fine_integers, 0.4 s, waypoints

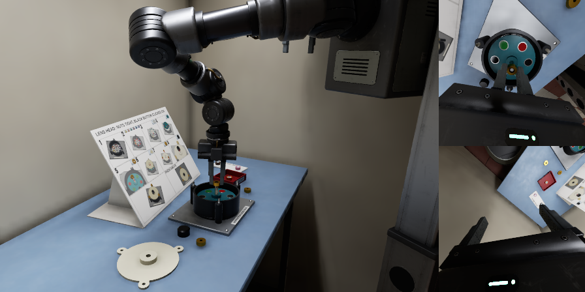R 457 -21 488, 0 0 -100, 0 100 0, 110. L 309 389 106, 0 0 -100, -53 -85 0, 20. Base. Camera -454 808 479, 84 -47 -29, -48 -88 2
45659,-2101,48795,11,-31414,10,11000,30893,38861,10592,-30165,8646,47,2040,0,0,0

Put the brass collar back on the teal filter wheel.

45647,-2174,48796,22,-31417,-7,11000,30887,38904,9736,-30203,8615,-29,0,-6,2,-12
